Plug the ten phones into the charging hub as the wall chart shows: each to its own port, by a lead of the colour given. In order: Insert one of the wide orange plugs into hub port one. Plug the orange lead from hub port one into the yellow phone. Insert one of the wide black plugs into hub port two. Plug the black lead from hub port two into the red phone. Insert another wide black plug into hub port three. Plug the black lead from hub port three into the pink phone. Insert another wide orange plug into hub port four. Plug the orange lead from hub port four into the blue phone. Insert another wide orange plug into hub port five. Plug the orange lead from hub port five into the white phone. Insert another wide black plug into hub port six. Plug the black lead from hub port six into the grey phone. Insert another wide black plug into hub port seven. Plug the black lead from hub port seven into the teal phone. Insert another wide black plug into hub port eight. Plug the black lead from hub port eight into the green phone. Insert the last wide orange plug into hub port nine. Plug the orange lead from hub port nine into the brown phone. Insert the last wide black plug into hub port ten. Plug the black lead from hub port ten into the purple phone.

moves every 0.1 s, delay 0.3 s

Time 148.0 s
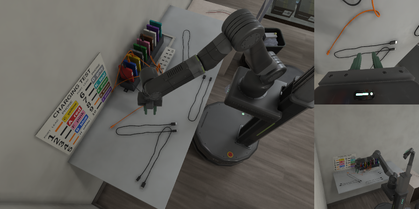C563 R490722351497597475600501491031e570612376

R456503499474527514500
R454504500476526516500
R454504501480525517500
R457506501485521515500
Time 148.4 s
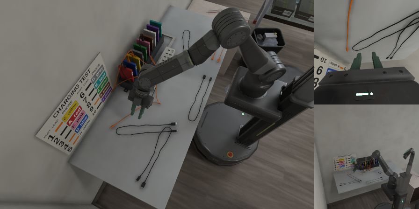C563 R472725348469579447586500449031e563617383

R462512499491514510500
R471516497496508506500
R483516496
R493511497
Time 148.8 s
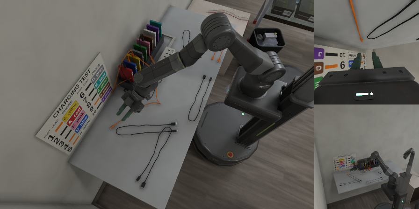C563 R452728348436553445565499424031e555625387

R497507498
R499503500
hold
R501499501
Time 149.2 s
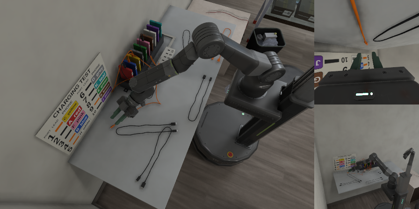C563 R445734346431550447561500421031e548634386

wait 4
R502498501
hold
hold
hold
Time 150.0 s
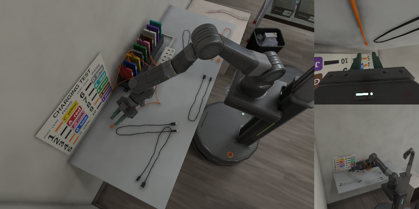C563 R444735345431550447561500421031e547635386

R500503499499499500489
R498507498499497500500
R496511496500495500500
R496512495500495500500
R496512495
